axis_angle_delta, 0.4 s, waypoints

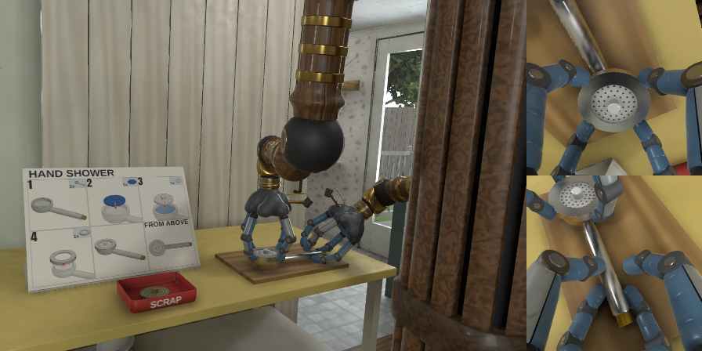R 574 3 44, 15 75 -64, 60 -59 -54, 39, tips 0 -29 179, 29 0 178, 0 30 178, -30 0 179. L 544 157 56, 0 0 -100, -87 -49 0, 85, tips 0 53 178, 53 0 178, 0 -52 178, -52 0 178. Camera -520 546 416, 94 -32 -13, -32 -95 6

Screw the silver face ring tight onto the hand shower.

right position: 0.0 0.0 0.0; rotation: -0.08 -0.58 -0.81 0.2; gripper: 2.4; thumb: 0.0 0.0 0.0; index: 0.0 0.0 0.0; middle: -0.5 -0.4 -0.1; ring: 0.5 0.5 -0.3
left position: 0.0 -0.1 0.0; rotation: 0.00 0.00 -1.00 42.7; gripper: 7.0; thumb: 0.0 -1.9 -0.6; index: -2.8 0.0 -0.9; middle: 0.0 2.7 -0.9; ring: 2.8 0.0 -0.9
